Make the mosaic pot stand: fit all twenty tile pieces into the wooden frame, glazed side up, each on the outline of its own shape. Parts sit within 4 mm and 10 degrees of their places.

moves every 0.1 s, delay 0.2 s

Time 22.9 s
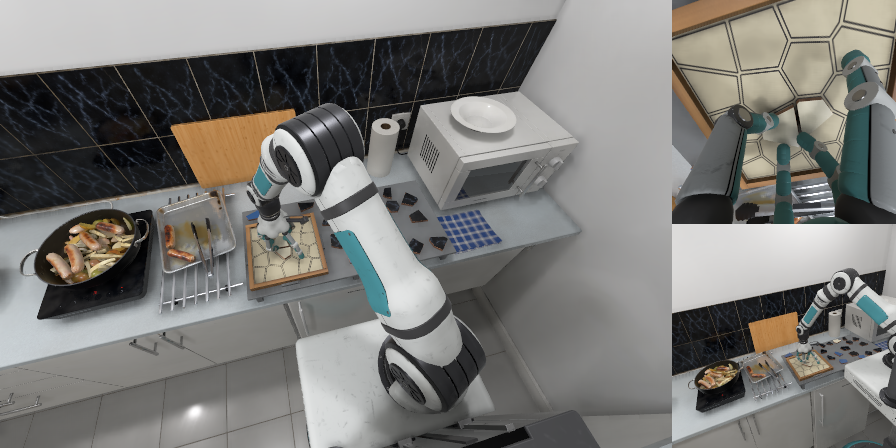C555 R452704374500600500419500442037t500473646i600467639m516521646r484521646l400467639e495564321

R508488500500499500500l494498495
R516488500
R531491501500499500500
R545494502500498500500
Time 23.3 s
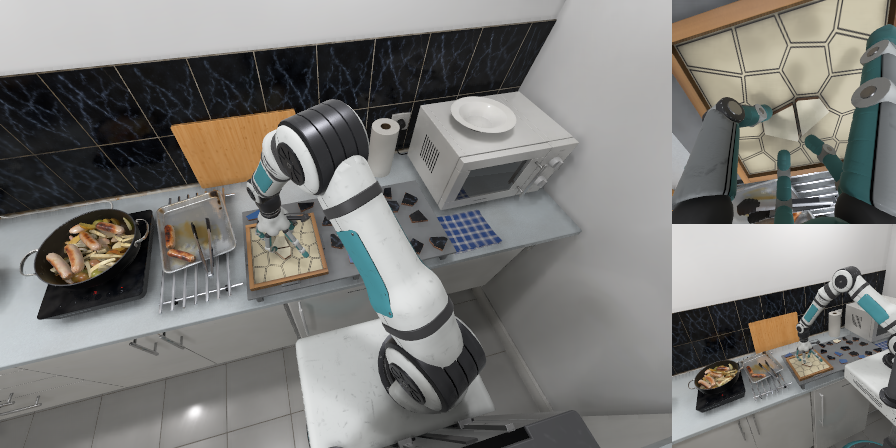C555 R454699374500600500419500441057t500464647i613463629m522530646r479529647l388463630e498561320

R552495503500498500500
R554496502500498500500
R554499502500497500500
R553502502
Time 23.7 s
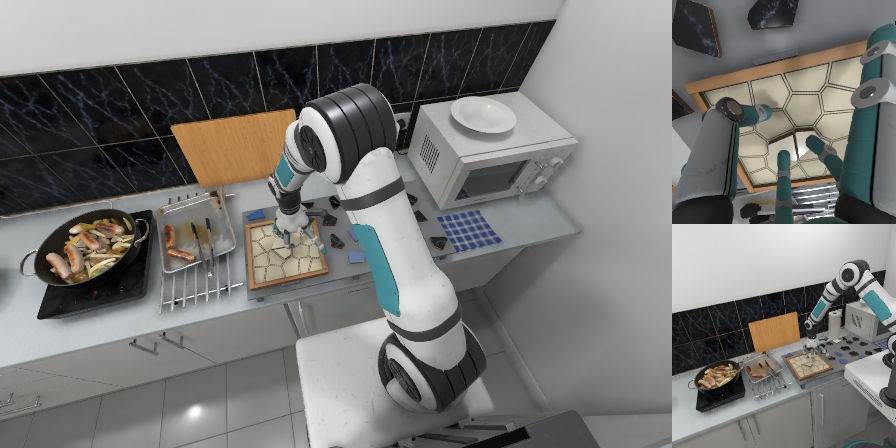C555 R473697375500600500421500439057t500464647i613463629m522530646r478529647l387463629e508555320

R549505502500498500500
R542507502500498499500
R530508501
R518508500
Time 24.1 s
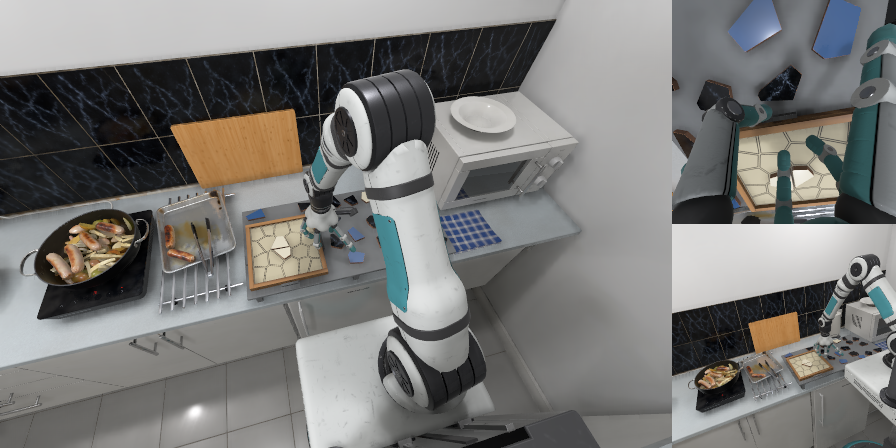C555 R494699376499600500423499436057t500464647i613463629m522530646r478529647l387463629e518553322

R509504500
R504501499500499500500
hold
hold
